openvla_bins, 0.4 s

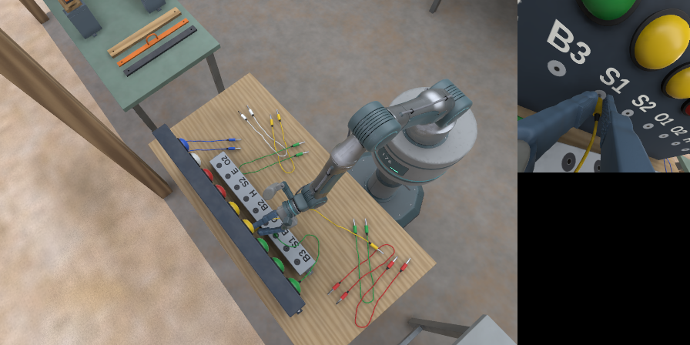R -10 206 1244, -84 49 22, -52 -85 -8, 12. Base. Camera 1382, -9 -35 -93

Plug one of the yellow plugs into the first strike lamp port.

120 134 127 127 128 128 1 128 128 128
